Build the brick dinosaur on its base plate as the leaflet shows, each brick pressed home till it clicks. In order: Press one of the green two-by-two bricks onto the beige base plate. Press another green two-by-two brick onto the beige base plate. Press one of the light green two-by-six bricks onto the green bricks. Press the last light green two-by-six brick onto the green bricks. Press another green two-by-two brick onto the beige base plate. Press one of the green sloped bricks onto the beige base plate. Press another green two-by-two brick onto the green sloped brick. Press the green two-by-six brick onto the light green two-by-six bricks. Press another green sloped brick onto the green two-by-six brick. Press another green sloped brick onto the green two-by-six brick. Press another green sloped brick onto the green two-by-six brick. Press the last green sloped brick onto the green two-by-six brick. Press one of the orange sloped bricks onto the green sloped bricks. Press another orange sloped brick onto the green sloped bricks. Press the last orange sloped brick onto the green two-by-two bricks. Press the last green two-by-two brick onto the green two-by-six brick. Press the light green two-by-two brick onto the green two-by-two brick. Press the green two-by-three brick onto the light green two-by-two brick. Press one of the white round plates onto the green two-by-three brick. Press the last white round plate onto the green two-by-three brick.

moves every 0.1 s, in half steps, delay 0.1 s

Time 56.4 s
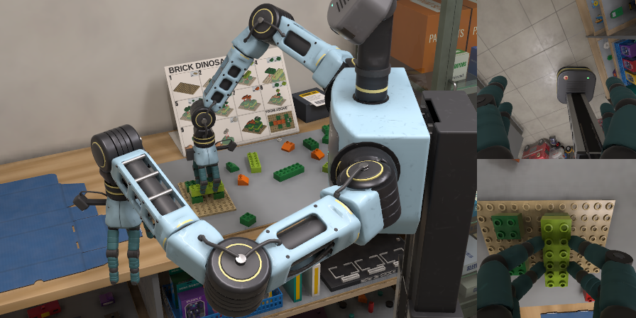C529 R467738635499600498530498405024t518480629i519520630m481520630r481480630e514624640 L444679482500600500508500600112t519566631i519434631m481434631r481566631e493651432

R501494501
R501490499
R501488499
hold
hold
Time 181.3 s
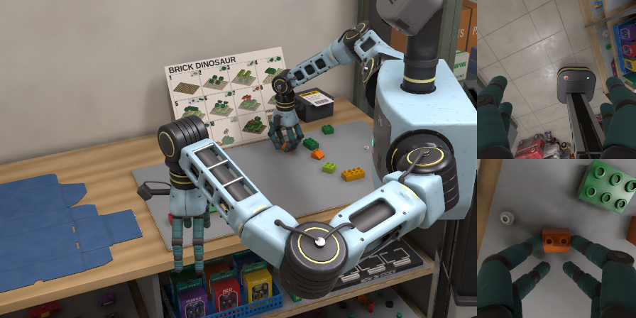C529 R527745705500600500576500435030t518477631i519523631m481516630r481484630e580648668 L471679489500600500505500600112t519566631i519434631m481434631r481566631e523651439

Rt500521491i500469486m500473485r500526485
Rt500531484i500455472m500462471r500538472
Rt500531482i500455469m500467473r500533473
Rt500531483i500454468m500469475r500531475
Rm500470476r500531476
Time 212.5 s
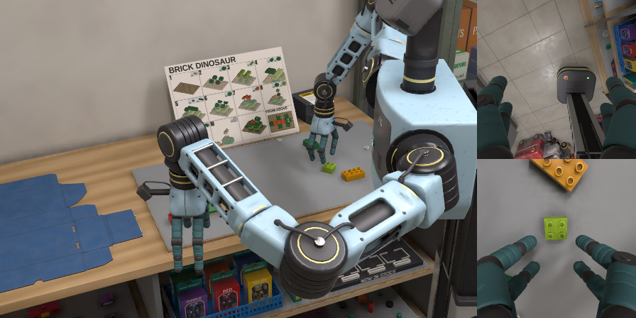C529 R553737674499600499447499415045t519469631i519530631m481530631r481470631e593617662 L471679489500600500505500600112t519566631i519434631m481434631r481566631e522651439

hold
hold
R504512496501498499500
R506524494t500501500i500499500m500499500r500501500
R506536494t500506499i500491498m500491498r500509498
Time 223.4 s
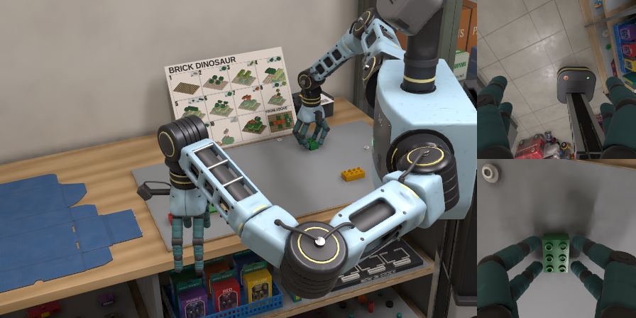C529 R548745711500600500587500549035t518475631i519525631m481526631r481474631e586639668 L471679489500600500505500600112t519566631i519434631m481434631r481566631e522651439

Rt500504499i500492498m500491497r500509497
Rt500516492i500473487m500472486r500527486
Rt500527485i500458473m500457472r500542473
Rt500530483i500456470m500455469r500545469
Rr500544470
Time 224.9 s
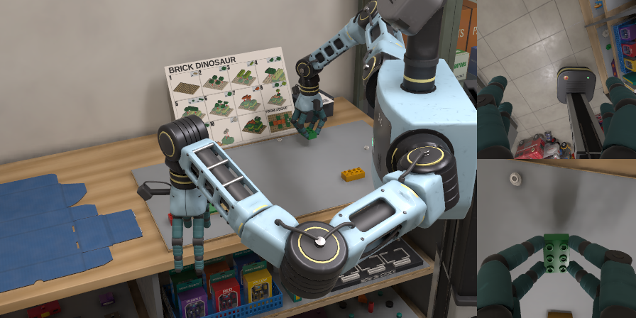C529 R545732709500600501588500548024t519480630i519521631m481520631r481480631e590630667 L471679489500600500505500600112t519566631i519434631m481434631r481566631e523651439

R359356405500510500500
R345372397499510499500
R338394390499510499500
R335428390500510500500
R338460393500512500500e388700509
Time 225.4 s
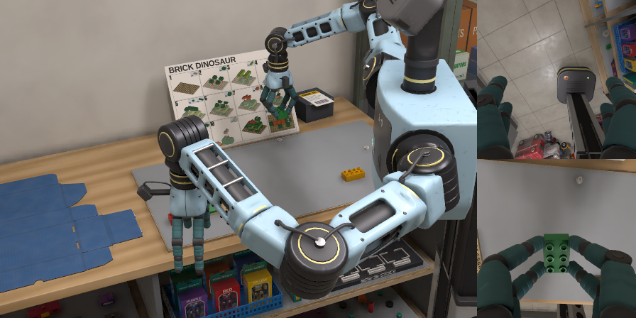C529 R518706691501600501590499544024t519480630i519521631m481520631r481480631e587628666 L471679489500600500505500600112t519566631i519434631m481434631r481566631e522651439

R341484395499514501500
R341500393499516501500
R334518385500514500500
R334538380503510500500
R344556387503508500500
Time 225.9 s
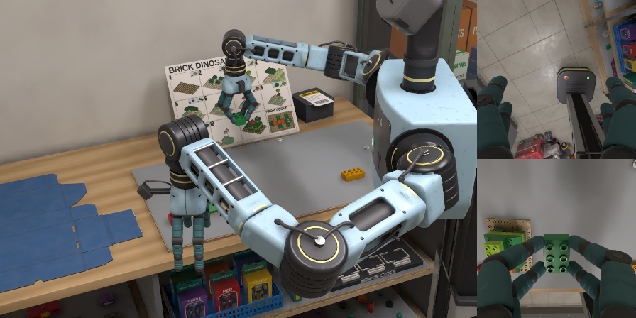C529 R487702672501600500593499536024t519480630i519521631m481520631r481480631e561662663 L471679490500600500505500600112t519566631i519434631m481434631r481566631e523651439

R365568400503506500500
R402566426504506501500
R438554451t499528486
R469536474503502503500
hold
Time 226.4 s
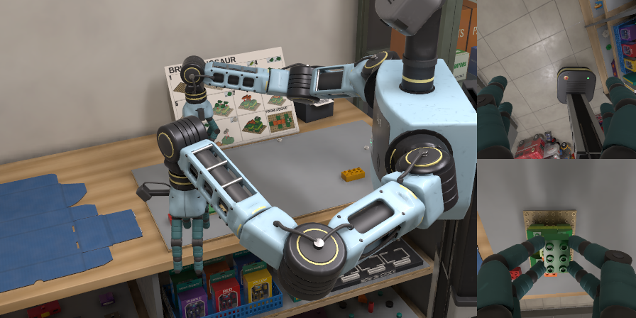C529 R462714654503600500595497531024t519480630i519520631m481520631r481480631e537668646 L471679489500600500505500600112t519566631i519434631m481434631r481566631e523651439

hold
hold
hold
hold
R503502497
R504504499
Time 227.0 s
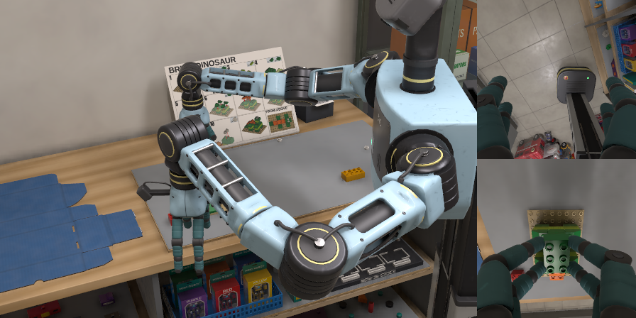C529 R460717653502600501595498531024t518480630i519520631m481520631r481480631e536669645 L471679489500600500505500600112t519566631i519434631m481434631r481566631e523651439

R504506499
R503506500
R503508500
R503510500
R504514499
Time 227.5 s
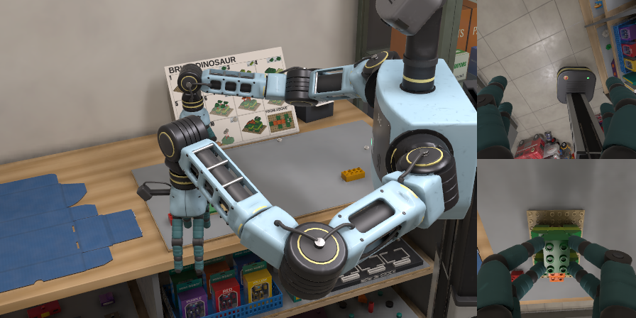C529 R460718653502600501595498531024t518480630i519520631m481520631r481480631e536669645 L471679489500600500505500600112t519566631i519434631m481434631r481566631e523651439

R503518500
R503522500
R503524500
Rt501529485
hold
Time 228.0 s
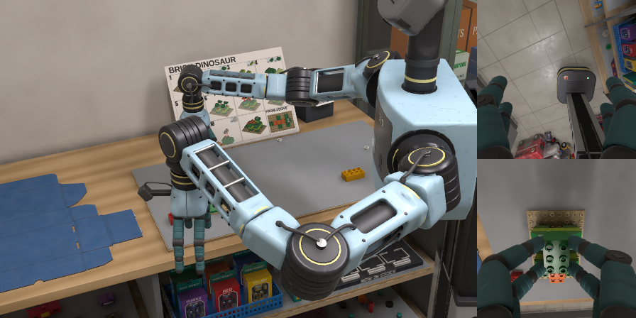C529 R460719653501600501595499531024t518480630i519520631m481520631r481480631e536669644 L472679488500600500505500600112t519566631i519434631m481434631r481566631e523651439

R501524501
hold
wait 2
R503512500
R504502499
R504494499
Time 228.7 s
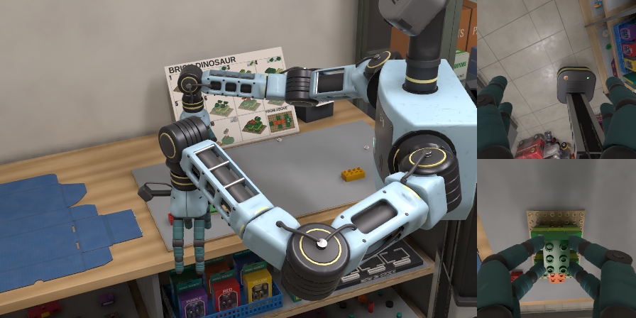C529 R460719653501600501595498531024t519480629i519520631m481520631r481480631e535669644 L472679488500600500505500600112t519566631i519434631m481434631r481566631e522651439

R504490499
R504490499
R504490499
hold
hold
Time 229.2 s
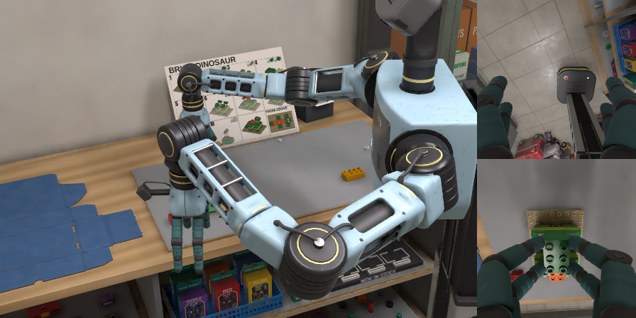C529 R460718653502600501595498531024t519480629i519520631m481520631r481480631e536669645 L471679489500600500505500600112t519566631i519434631m481434631r481566631e523651439

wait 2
R503500500
R504502499
R504504499
R504504499
R504506499
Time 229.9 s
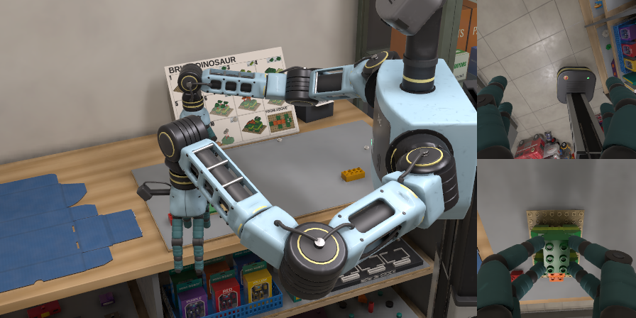C529 R460718653502600501595498531024t519480629i519520631m481520631r481480631e536669645 L471679489500600500505500600112t519566631i519434631m481434631r481566631e523651439

R503510500
R503514500
R501518499
R500520500
R500522500
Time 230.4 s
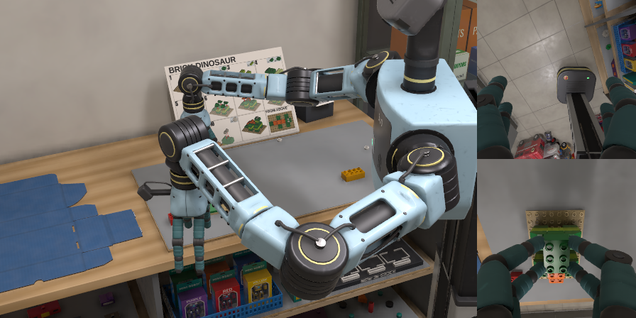C529 R461719653501600501595498531024t519480629i519520631m481520631r481480631e536669645 L472679489500600500505500600112t519566631i519434631m481434631r481566631e523651439

hold
hold
hold
R501510501t500522490i500465481m500465480r500535480
R503504500t500508498i500487496m500487496r500513496
R503502500t500499500i500501500m500501500r500499500
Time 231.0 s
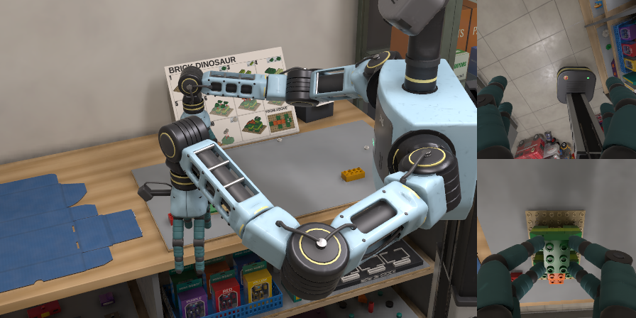C529 R461720653501600501595498531025t519480629i519521631m481521631r481480631e536669644 L472679489500600500505500600112t519566631i519434631m481434631r481566631e523651439

R503500500t500497500i500503500m500503500r500497500
R503498500t500495500i500504500m500504500r500495500
Rt500493501i500506500m500507500r500492500
Rt500494501i500506500
Ri500504500m500504500r500496500
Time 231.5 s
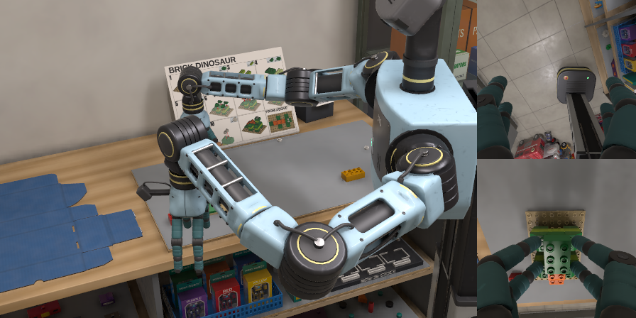C529 R460720653502600501595498531037t519474630i519527631m481527631r481473631e536669645 L471679489500600500505500600112t519566631i519434631m481434631r481566631e523651439

hold
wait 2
Rt500494502i500505502m500505502r500495502
Rt500483503i500517503m500517503r500483503
Rt500473502i500529502m500529502r500471502
Rt500472500i500532499m500532499r500468499
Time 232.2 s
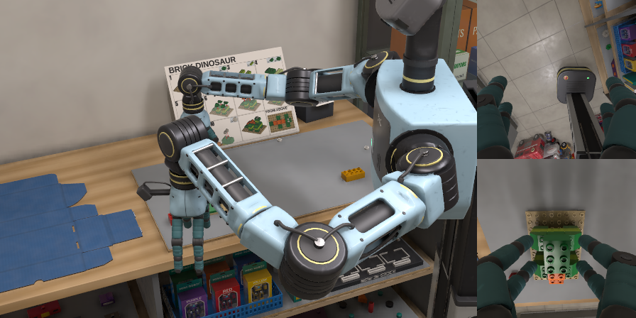C529 R460720653502600501595498531060t519461633i519538633m481537633r481463633e536669645 L471679489500600500505500600112t519566631i519434631m481434631r481566631e523651439

Rt500478497i500524497m500524497r500476497
hold
hold
hold
R504490499t500505500i500494500m500495500r500506500
R504478501t500513500i500488500m500488500r500512500
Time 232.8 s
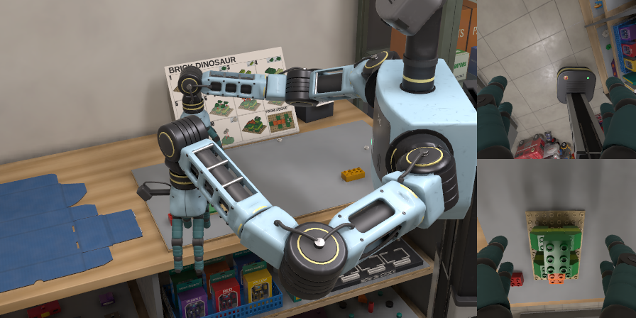C529 R460720653502600501595498531112t519435631i519565631m481565631r481435631e536669645 L471679489500600500505500600112t519566631i519434631m481434631r481566631e523651439

R514462511i500488500r500512500
R527450524t500512500i500489500m500490500r500511500
R549446544500502500500t500512498i500489500m500490500r500511500
R567450563t500512493i500489497m500490499r500512496e551492546
R581464577499504499500t500514487i500489493m500490496r500511492e563494550
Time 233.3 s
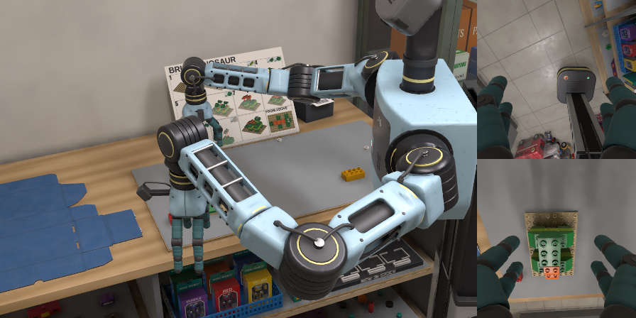C529 R463713656501600501595498531083t519451631i519551631m481552632r481449631e539667648 L471679489500600500505500600112t519566631i519434631m481434631r481566631e523651439

R588478584499504499500t500516483i500487486m500490489r500514485e570494549
R590490586t500513486i500484483m500484483r500515483
R591494587500504500500t500510490i500487485m500485483r500513486
R591496587t500508495i500490489m500488487r500510490
R591498587500504500500t500503497i500492493m500491491r500508494
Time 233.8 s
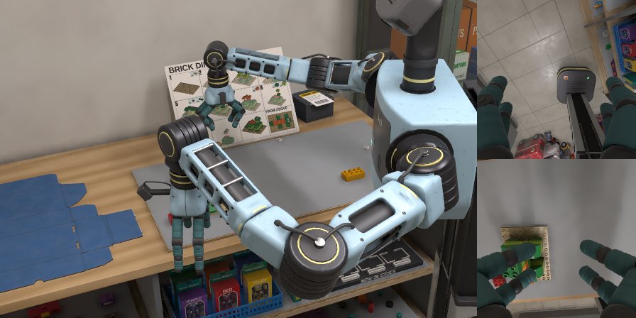C529 R479708672501600501596499528041t519473612i519530616m481532618r481470615e554666659 L471679489500600500505500600112t519566631i519434631m481434631r481566631e523651439

R591500587500504500500t500503499i500498497m500493495r500502497
R591504587500504500500i500497499m500498498r500503499
R591518587500504500500t500501500i500500499r500501500
R590536586t500503498i500495497m500497498r500506497
R590558586500504500500t500501500i500498500m500498500r500502500
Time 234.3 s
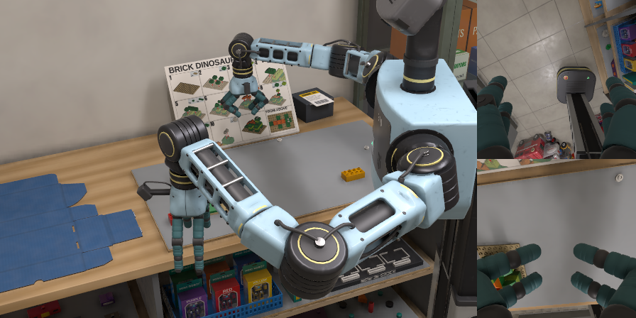C529 R497710690501600500597499526030t519478609i519524609m481524609r481476609e569658666 L471679489500600500505500600112t519566631i519434631m481434631r481566631e523651439

R590578586m500498500r500501500
R591590587500504500500t500499501i500500501
R590598586501504501500
R584596580501504501500
R576588569
